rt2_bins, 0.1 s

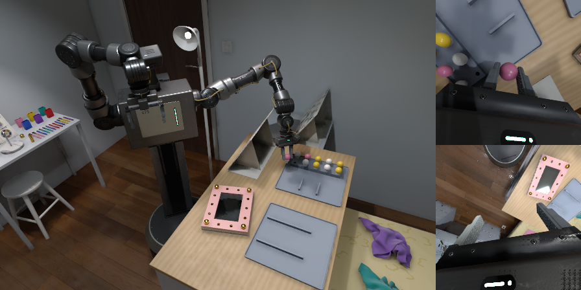R 384 -50 552, 0 0 -100, 0 100 0, 110. L 298 629 128, 30 0 -96, -1 -100 0, 33. Base. Camera 1365 -7 1100, -79 18 -59, 27 96 -6

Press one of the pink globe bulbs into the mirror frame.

0 128 128 128 128 128 128 0 138 112 129 129 128 125 202 128 128 128
